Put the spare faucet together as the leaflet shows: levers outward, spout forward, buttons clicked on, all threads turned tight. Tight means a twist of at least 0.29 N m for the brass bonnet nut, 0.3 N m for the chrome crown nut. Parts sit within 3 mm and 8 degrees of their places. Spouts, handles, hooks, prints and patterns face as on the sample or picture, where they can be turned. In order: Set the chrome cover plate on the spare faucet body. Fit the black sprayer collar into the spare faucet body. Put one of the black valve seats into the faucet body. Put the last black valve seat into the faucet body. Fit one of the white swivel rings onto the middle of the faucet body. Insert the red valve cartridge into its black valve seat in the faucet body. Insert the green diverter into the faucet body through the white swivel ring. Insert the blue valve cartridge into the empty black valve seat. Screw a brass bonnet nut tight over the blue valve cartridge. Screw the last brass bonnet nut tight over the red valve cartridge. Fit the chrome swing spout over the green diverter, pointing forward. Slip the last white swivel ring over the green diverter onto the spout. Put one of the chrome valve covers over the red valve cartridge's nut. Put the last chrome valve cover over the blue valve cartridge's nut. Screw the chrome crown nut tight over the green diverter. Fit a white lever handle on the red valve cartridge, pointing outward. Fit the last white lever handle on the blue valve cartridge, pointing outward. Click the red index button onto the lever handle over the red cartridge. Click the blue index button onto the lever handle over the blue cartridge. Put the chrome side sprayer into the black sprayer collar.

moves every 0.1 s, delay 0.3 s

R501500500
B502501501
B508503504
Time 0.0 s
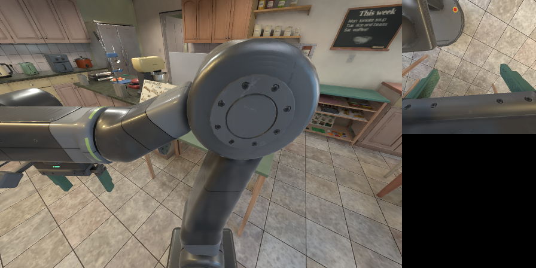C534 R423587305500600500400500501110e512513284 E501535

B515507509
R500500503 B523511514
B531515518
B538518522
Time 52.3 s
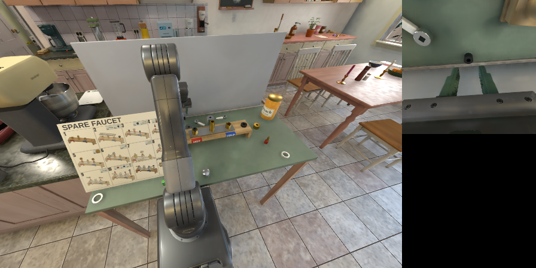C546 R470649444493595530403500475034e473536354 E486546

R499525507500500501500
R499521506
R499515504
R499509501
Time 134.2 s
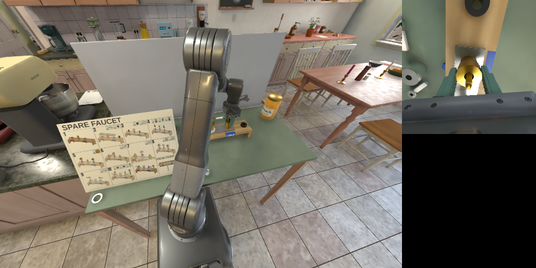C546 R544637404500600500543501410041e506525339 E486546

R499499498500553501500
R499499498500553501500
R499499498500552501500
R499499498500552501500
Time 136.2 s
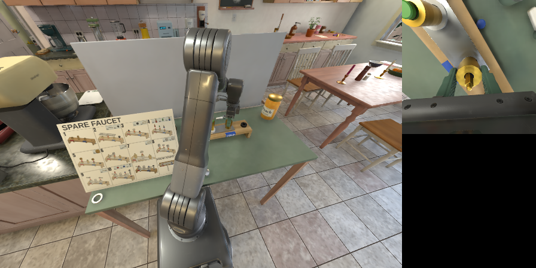C546 R544638404500600499525501597041e506525339 E486546

R500499498501553500500
R500499498501546500500
R500499498501535500500
R500499498500521500500
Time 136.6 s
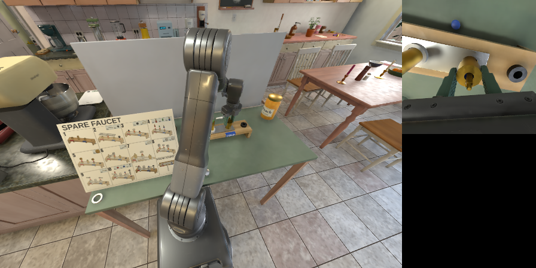C546 R544638404500600500590500543041e506525339 E486546

R500499498500509500500
hold
hold
R500499498500500500510
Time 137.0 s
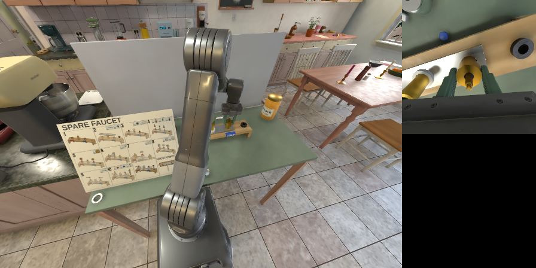C546 R544638404500600500600500500041e506525339 E486546

hold
hold
hold
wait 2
R499499499500494500500
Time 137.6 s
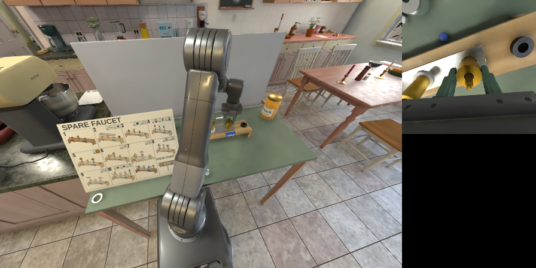C546 R544638404500600500600500498051e506525339 E486546

R499499499501476500500
R499499499501458499500
R499499499500449499500
R499499499500448500500
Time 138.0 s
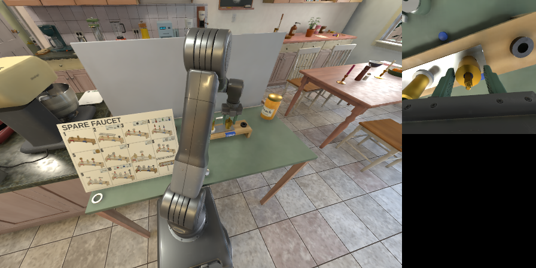C546 R544638404499600500600501502051e506525339 E486546

R499500499500448500500
R499499498500448500500
R499499498500447500500
R499499499501447500500
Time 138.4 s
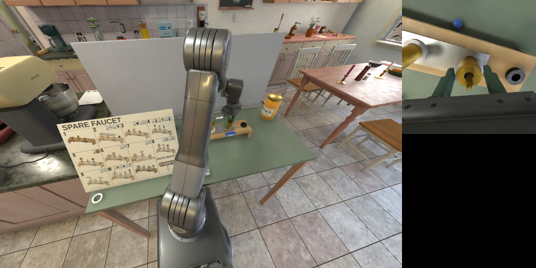C546 R544638404500600500576500565051e506525339 E486546

R499499499501448500500
R500499498500448499500
R500499498500448499500
R499499499500448500500
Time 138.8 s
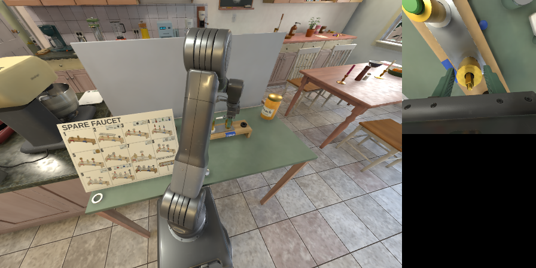C546 R544638404499600501508500600051e506525339 E486546

R499499499500448500500
R499499499500448500500
R499499499500447500500
R499499499500447499500
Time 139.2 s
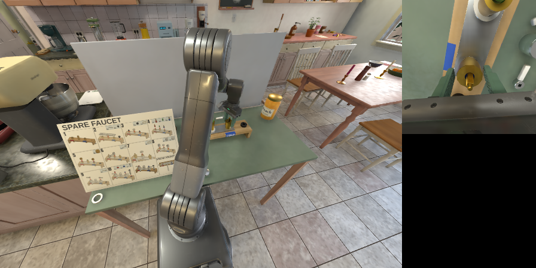C546 R544638404499600500437499577051e506525339 E486546

R499499499501448499500
R499499499501448500500
R500499498500448500500
R500499498500448499500
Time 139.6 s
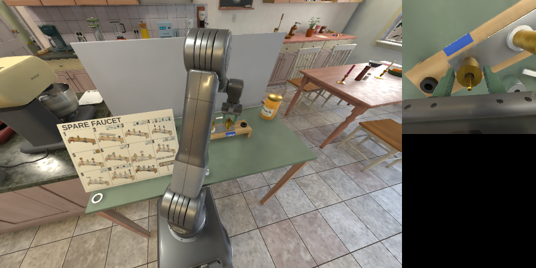C546 R544638404500600500401500510051e506525339 E486546

R499499499500448499500
R499499499500447500500
R499499499500447500500
R499499499500448500500
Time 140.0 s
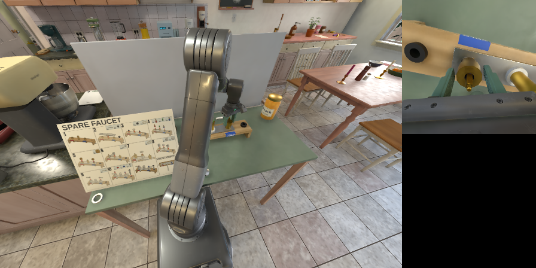C546 R544638404500600500421500438051e506525339 E486546

R499499499500448500500
R499499499501450500500
R500499498501460500500
R500499498500472499500
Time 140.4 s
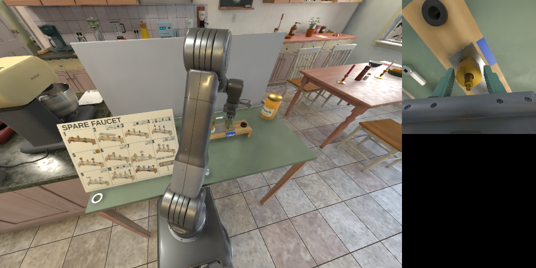C546 R544638404500600500487500401051e506525339 E486546

R499499499500485499500
hold
hold
R499499498500500500460
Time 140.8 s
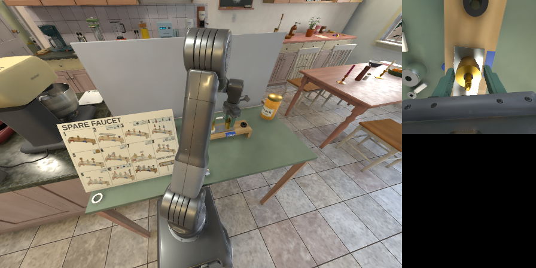C546 R544638404500600500545500411051e506525339 E486546

R499499498500500500460
R499499499500500500460
R500499499500500500460
R500499498500501500490
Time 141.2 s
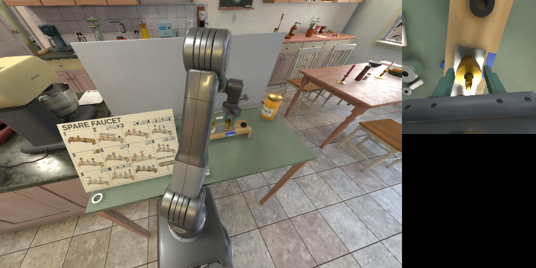C546 R544638404500600500550500413051e506525339 E486546

R500499498500514500490
R500499498500534500490
R500499498500548500500
R500500498500552500500
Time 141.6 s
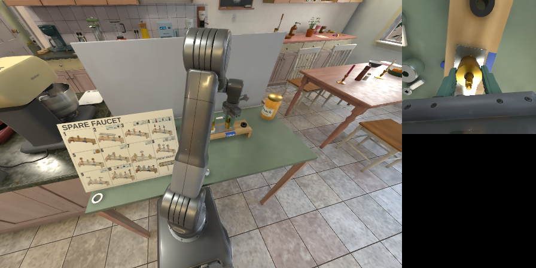C546 R544638404500600500547500412041e506525339 E486546

R500500498500553500500
R500500498500553501500
R500500498500553501500
R500500498500553500500
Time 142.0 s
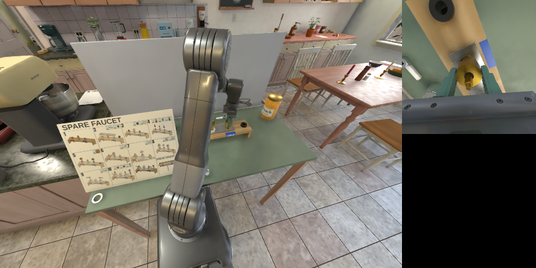C546 R544638404500600500491500400041e506525339 E486546

R500500498500553500500
R500500498500553500500
R500500498500553500500
R500500498500553500500
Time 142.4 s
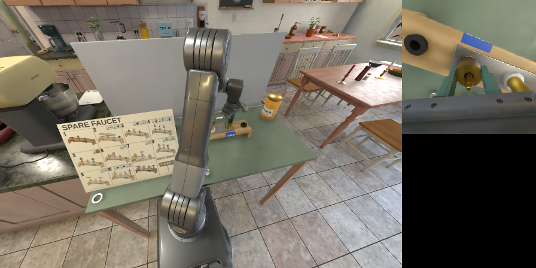C546 R544638404500600500424500436041e506525339 E486546

R500500498500553500500
R500500498500553500500
R499500498500553501500
R499500498500553501500
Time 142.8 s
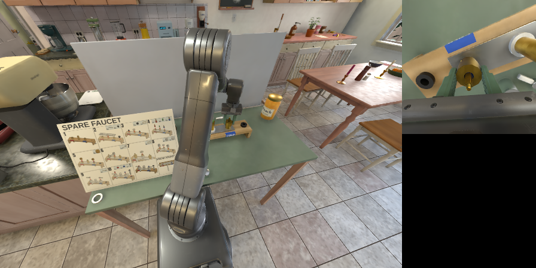C546 R544638404500600500400500507041e506525339 E486546

R499500498500553501500
R499500498500553501500
R499499498500553501500
R499499498500552501500
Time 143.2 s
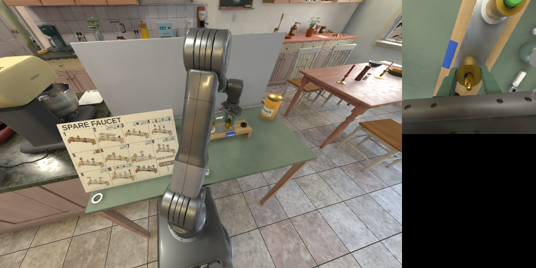C546 R544638404500600500442500581041e506525339 E486546

R499499498501552501500
R499499498501552500500
R499499498501553500500
R499499498501553500500
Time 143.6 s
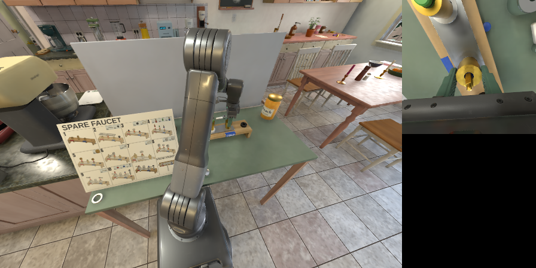C546 R544638404500600500515500599041e506525339 E486546

R499499499501552500500
R499499499501552500500
R499499499501546500500
R500499499501535500500
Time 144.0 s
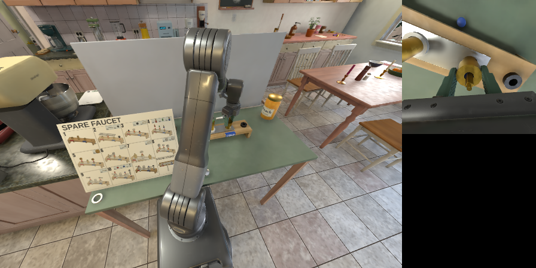C546 R544638404500600500574500567041e506525339 E486546

R500499499501521500500
R500499499501509500500
hold
hold
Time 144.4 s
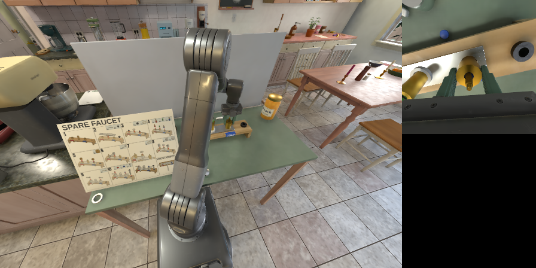C546 R544638404500600500600500507041e506525339 E486546

hold
hold
hold
hold
R501499499500500500510
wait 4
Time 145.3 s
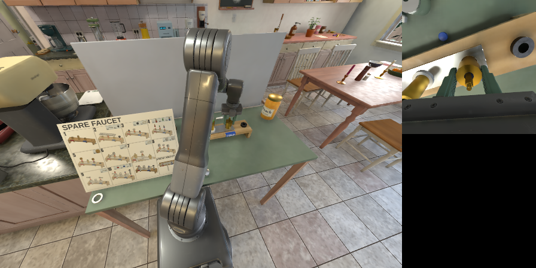C546 R544638404500600500600500499041e506525339 E486546

hold
R498499499500495500500
R499499499501476500500
R499499499501458500500
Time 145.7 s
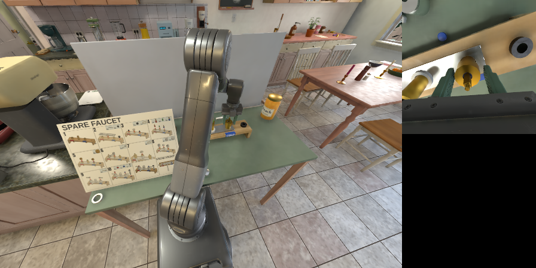C546 R544638404500600500600500499051e506525339 E486546

R499499498500450500500
R499499498500448500500
R499500499500447499500
R499499499500447499500
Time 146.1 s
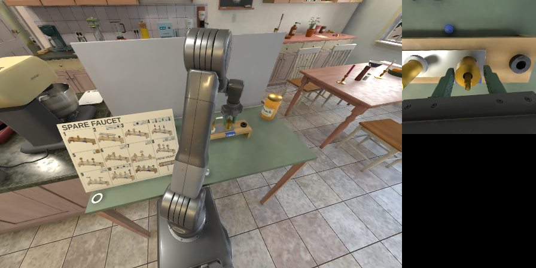C546 R544638404500600501592500540051e506525339 E486546

R499499499500448500500
R499499499500448500500
R500499498500448500500
R499499498500448500500
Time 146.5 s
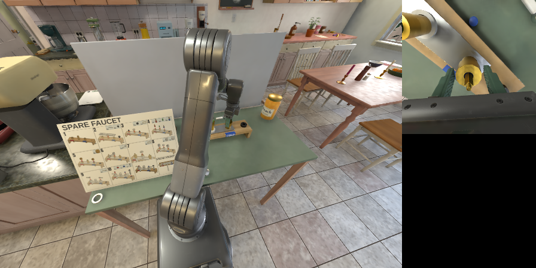C546 R544638404500600500537500593051e506525339 E486546

R499499499501448500500
R499499499501447500500
R500499499500447500500
R499499499500448499500
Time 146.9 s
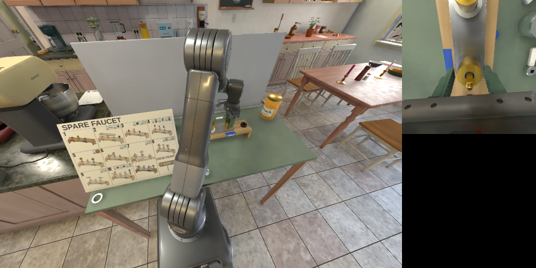C546 R544638404499600500462500592051e506525339 E486546

R499499499500448499500
R499499498500448500500
R499499498500448500500
R500499499500448500500
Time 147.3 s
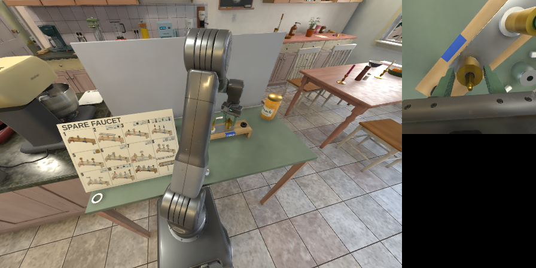C546 R544638404500600500408500539051e506525339 E486546

R499499499500447499500
R499499499501448500500
R499499499501448500500
R500499499500448500500
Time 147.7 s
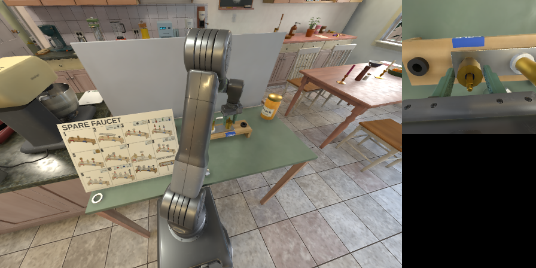C546 R544638404499600500407499463051e506525339 E486546

R499499498500447499500
R499499499501447499500
R499499499501448500500
R499499498500451500500
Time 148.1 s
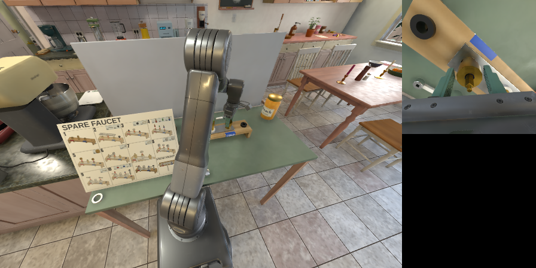C546 R544638404499600500451500413051e506525339 E486546

R500499498500460500500
R499499499500471499500
R499499499500485500500
R499499499500495500500
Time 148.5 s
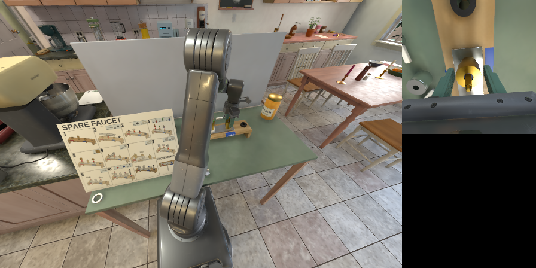C546 R544638404500600500532500405051e506525339 E486546

hold
hold
hold
hold
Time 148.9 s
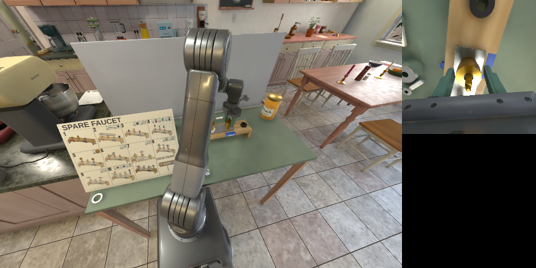C546 R544638404500600500550500413051e506525339 E486546

hold
R498499498
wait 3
R499499499500500500460
R499499499500500500460
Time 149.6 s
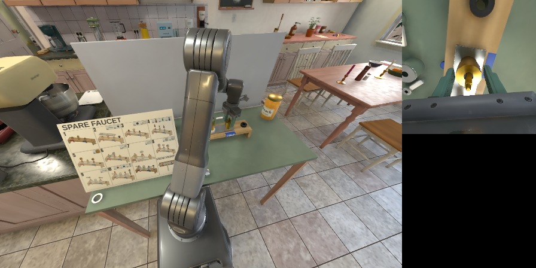C546 R544638404500600500549500413051e506525339 E486546

R499500499500500500460
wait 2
R500499498501500500490
R500499498500505500490
R500499498500524500490
R500499498500543500500
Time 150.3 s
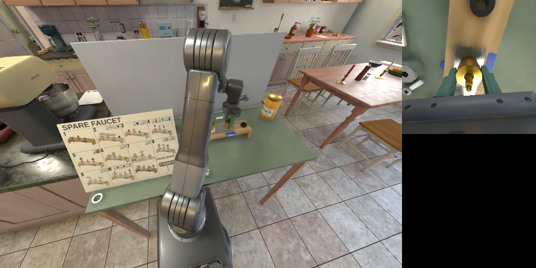C546 R544638404500600500549500413041e506525339 E486546

R500499498500552500500
R500499498500550500500
R500499498500538500500
R500499498500525500500
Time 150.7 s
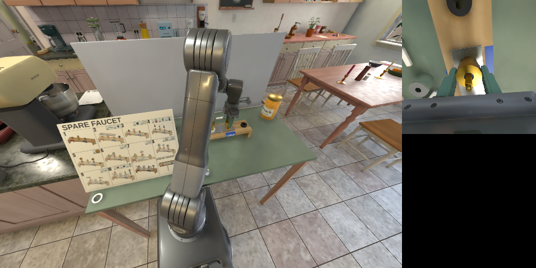C546 R544638404500600500519500402041e506525339 E486546

R500499498500519500500
R500499498500518500500
R500499498500518500500
R500499498500518500500
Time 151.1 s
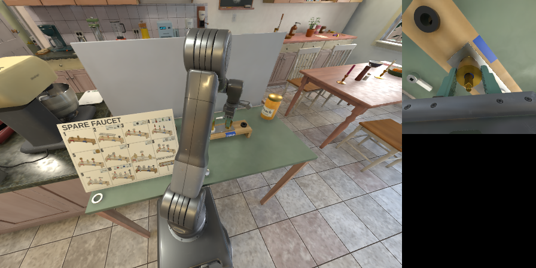C546 R544638404500600500460500409041e506525339 E486546

R500499498500518500500
R500499498500518500500
R500499498500518500500
R500499498500517500500
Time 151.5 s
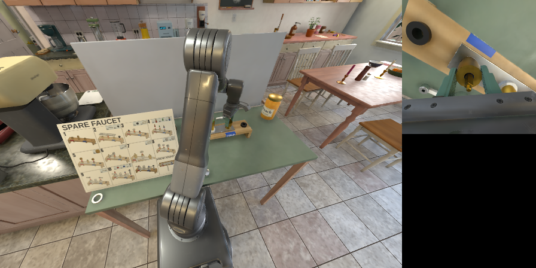C546 R544638404500600500437500422041e506525339 E486546

R500499498500517500500
R500499498500522500500
R500499498500535500500
R499499499500500500500
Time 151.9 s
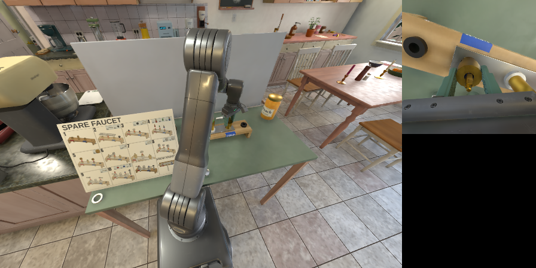C546 R544638404500600500419500441041e506525339 E486546

hold
hold
hold
hold
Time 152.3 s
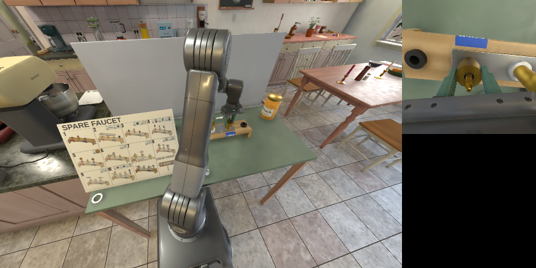C546 R544638404500600500412500452041e506525339 E486546

R500499499500500500500
R500499499500505500500
R499499499500509500500
R499499499500508500500
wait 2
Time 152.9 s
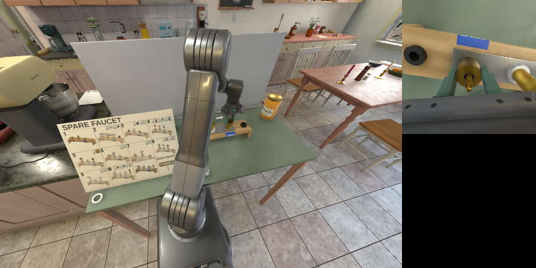C546 R544638404500600500412500453041e506525339 E486546

R499499499500502500512
hold
hold
hold
hold
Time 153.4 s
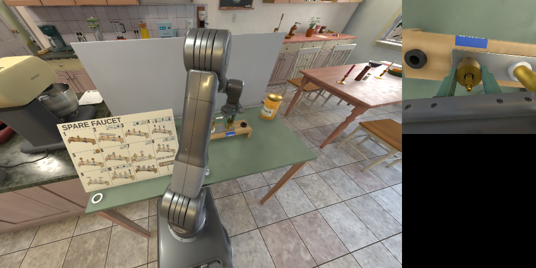C546 R544638404500600500409500458041e506525339 E486546

hold
R500497498
R500486498
R499473499
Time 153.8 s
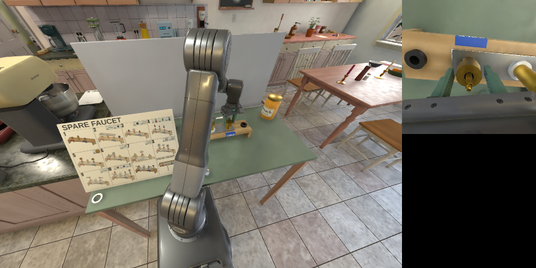C546 R544638404500600500409500459053e506525339 E486546

R494460499500496500500
R488454499500490500500
R477462500500481500500
R468476502500474500500
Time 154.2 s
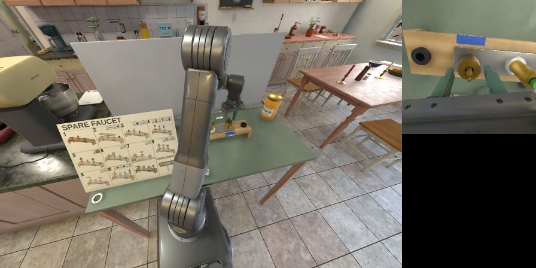C546 R544631404500600500409500459053e505524337 E486546

R465486503500471500500
R467490502500470500500
R470491501500470500500
R471493501500470500500
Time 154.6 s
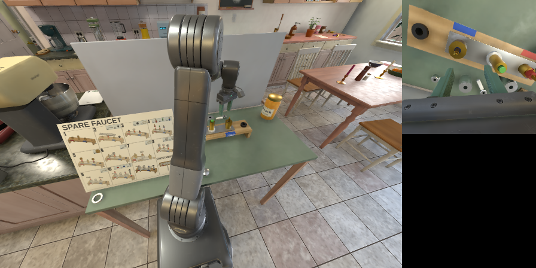C546 R534617405500600500426500433053e500519330 E486546

R472493501500470500500
R473494501500470500500
R473494501500470500500
R472495501500470500500
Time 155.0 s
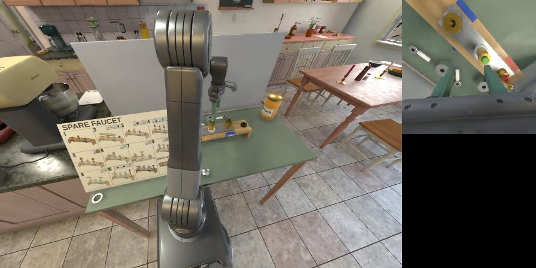C546 R521614406500600500462500407053e494517327 E486546

R472495501500470500500
R472495502500471500500
R471494502500471501500
R469495502500470501500
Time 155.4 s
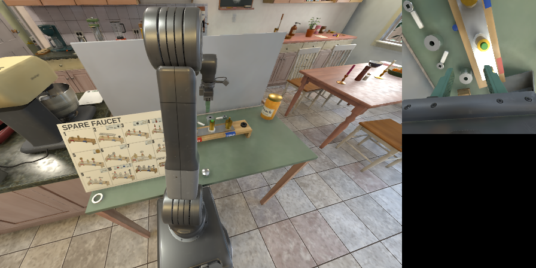C546 R509612407501600500506500400053e490516325 E486546

R467496501501471500500
R466498501501473500500
R470500501500478500500
R475503502500484500500
